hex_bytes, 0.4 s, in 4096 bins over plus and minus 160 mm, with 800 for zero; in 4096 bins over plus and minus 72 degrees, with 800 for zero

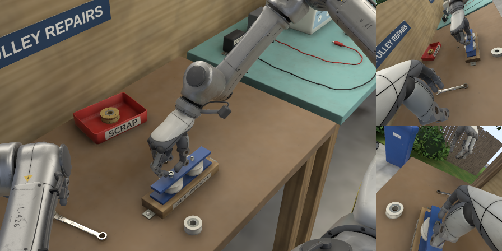R -35 779 818, 3 99 -13, -82 -5 -57, 7, tips 17 34 122, 18 67 124, 7 49 70, -11 45 62. L -251 682 609, 0 100 0, -8 0 -100, 43, tips 14 -21 134, 26 -80 135, 7 -81 135, -11 -43 71. Base. Camera 861, 0 61 79, 100 -1 0

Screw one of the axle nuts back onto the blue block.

7F37F87F58B78452D0E0E8008008008008008008007F48508017F184A7FD804802800800800951800800800800800800800800800800800800800800800
